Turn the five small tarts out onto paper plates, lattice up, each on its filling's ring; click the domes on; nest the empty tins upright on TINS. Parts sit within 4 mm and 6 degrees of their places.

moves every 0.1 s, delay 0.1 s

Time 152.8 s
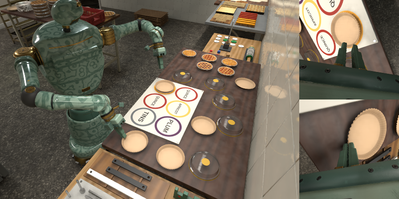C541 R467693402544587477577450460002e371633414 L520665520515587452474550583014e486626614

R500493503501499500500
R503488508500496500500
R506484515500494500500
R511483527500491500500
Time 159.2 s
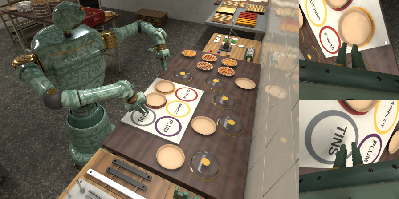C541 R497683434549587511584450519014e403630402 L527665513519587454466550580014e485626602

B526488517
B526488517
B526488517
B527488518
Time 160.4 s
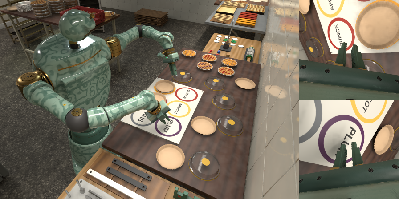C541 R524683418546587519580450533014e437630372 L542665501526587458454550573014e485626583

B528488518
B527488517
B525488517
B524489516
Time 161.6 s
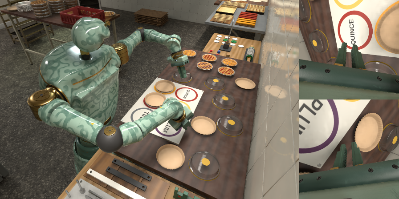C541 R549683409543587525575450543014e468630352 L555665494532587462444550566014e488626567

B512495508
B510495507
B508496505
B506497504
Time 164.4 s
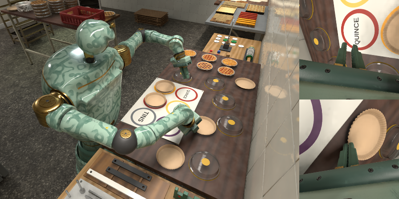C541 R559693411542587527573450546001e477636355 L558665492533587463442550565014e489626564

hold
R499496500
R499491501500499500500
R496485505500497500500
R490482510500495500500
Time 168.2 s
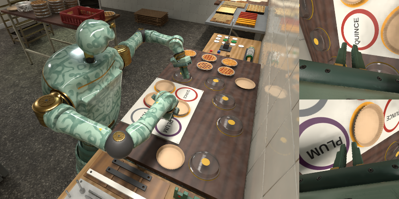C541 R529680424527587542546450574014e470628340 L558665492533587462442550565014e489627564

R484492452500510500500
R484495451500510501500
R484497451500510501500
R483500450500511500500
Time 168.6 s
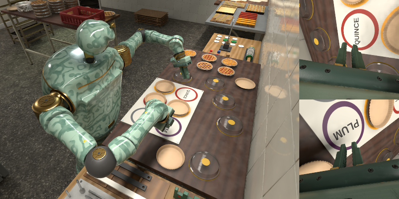C541 R522677403533586538556450566014e456627324 L558665492533587462442550565014e488627564

R483503450500511500500
R484506451500510501500
R485509453500509501500
R486513457499509500500
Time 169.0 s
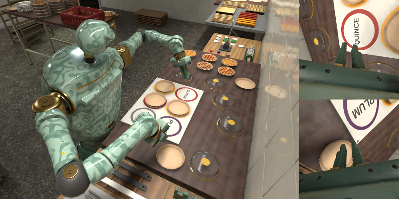C541 R514678382538586533566449556014e439628313 L558665492533587462442550565014e488627564

R487516461499508500500
R489518468500507501500
R491517475500505500500
R494513483500504500500
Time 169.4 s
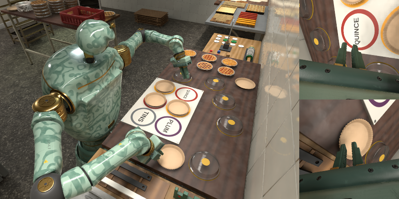C541 R509685367541586529572450548014e427631309 L558665492533587463442550565014e488627564

R496508490
R498504495
hold
R500500500
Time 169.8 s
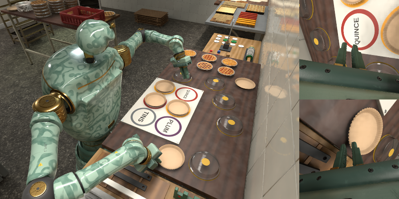C541 R507689363542586528573450547014e424632308 L558665492533587463442550565014e489627564

hold
R500500501
R501502502499501500500
R502504504
R503507505
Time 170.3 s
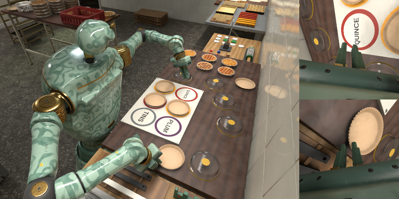C541 R508690364542587527573450546014e426632308 L558665492533587463442550565014e489627564

R504509505
R504508503
R503505502
R501502501
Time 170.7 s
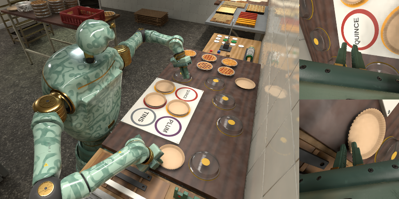C541 R510693365542587527573450546014e428634309 L558665492533587463442550565014e489627564

hold
hold
R500501501500500500497
hold
R500501501500500500497
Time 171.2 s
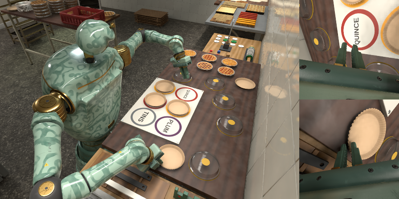C541 R510693365542587526573450547011e428634309 L558665492533587463442550565014e489627564

hold
R500500500500500500497
hold
hold
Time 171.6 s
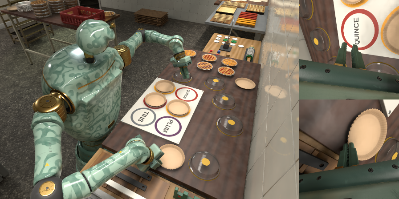C541 R510693365542587526573450547001e428634310 L558665492533587463442550565014e489627564

hold
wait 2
R500497500
R500493502500499500500
R501488508500497499500
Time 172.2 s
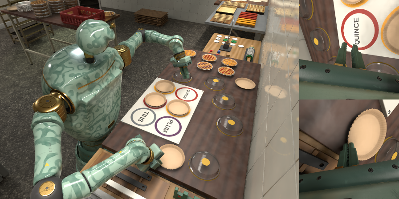C541 R510692366542587527573450547001e428634309 L558665492533587463442550565014e489627564

R502486516500495500500
R504484525500491500500
R506484534500487500500
R507488542500485500500
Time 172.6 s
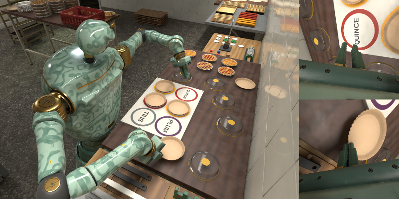C541 R512686376538587532566450556001e436631312 L558665492533587463442550565014e489627564

R508493547500483500500
R508499548500483500500
R507504545500484500500
R505506538500486500500
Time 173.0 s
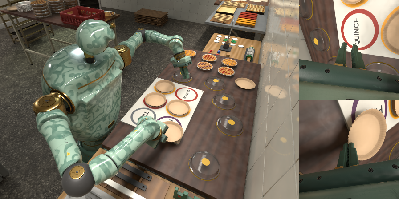C541 R516685396529587540551451571001e451631321 L558665492533587463442550565014e489627564

R504506530500488499500
R503505521500492499500
R502503513501495500500
R501501506
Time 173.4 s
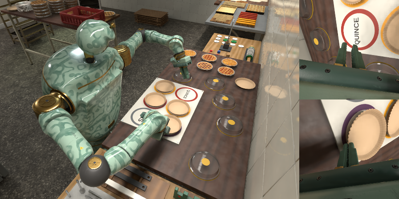C541 R517688406523587544541451577001e458633327 L558665492533587463442550565014e489627564

hold
hold
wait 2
R498502500
R497505500499500499500
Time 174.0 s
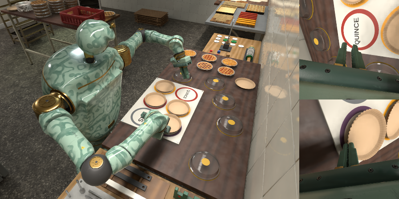C541 R517688406523587544540450577001e458633327 L558665492533587463442550565014e489627564

R498506500
R499506500
hold
R499501500500500500512
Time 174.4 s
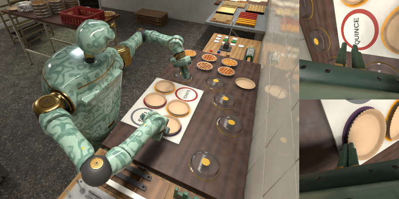C541 R517690406524587543540451577001e458634327 L558665492533587463442550565014e489627564

hold
hold
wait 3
R498498498 L505501497500498500500
R497494496 L512502493500496500500
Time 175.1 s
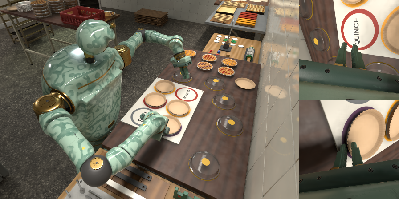C541 R517690406524587544540450577013e458634327 L558665492533587463442550564014e489626563

R498486495 L522504487500494500500
R497479495 L531507483500491500500
R497471496 L540509479500488500500
R497465496 L545509477500487499500
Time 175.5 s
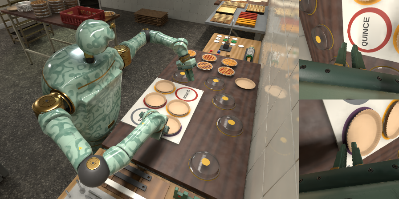C541 R516683404524587543540450577013e456629325 L569668486536587467435549558014e503625557

R497464498 L547510475500486499500
R498467500 L548510474500486499500
R499476500 L548510475500486499500e539497462
R500485500 L547510475500485499500
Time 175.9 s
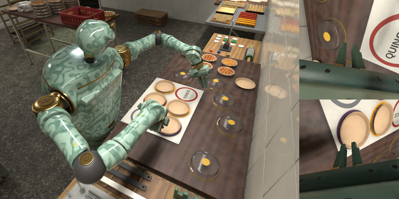C541 R515669403524587543540450577013e455622324 L589673475542587475425549543014e521624542

R500493500 L547508476501486499500
L544509477501487499500
L538507480500488498500
L531506483500490498500
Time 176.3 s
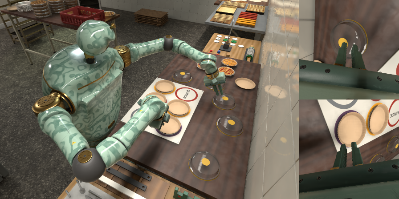C541 R515666403524587543540451577013e456621324 L609677464546587484417549528014e533625522

L522504488500493499500
L514502493500496499500
L506500497500498499500
hold
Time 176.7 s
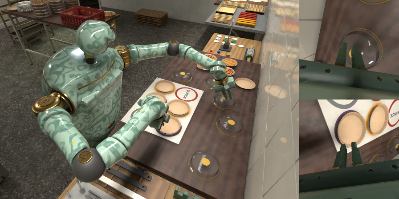C541 R515666403524587543540451577013e456621324 L618679459548587489416550520014e536626514

L500499500
R499499500
hold
hold
hold
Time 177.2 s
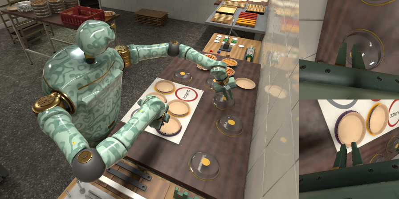C541 R515666403524587543540450577013e455621324 L618679459549587489416550520014e536626513

L499499501
hold
R499499501
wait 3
B500502500
B500510500
L500499501 B500521501
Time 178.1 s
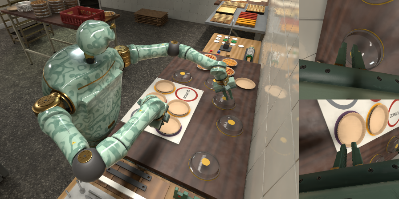C541 R515666404524587544540450577013e456621325 L618679460549587489416550520014e537626515

B500531501
B500540501
B500547501
B499552501
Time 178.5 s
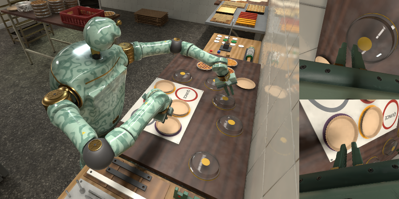C541 R522666417524587544540450577013e464621340 L625679474549587489416550520014e545626530

B499554501
B500555502
B500554502
B500551501
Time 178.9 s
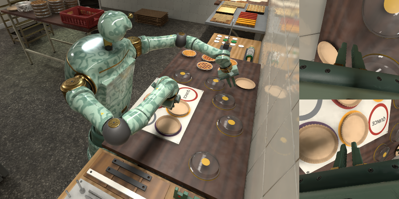C541 R534666439523587544539450577013e476621362 L636679496549587489416550519014e555626552

B500545501
B499537501
B499528501
B500518501
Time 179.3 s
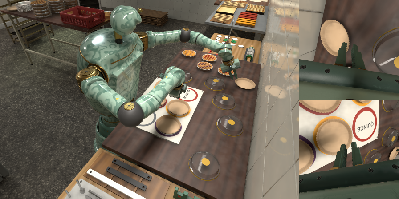C541 R542666456523587544539451578013e484621377 L644679513549587489415550519014e563626567

hold
hold
hold
hold
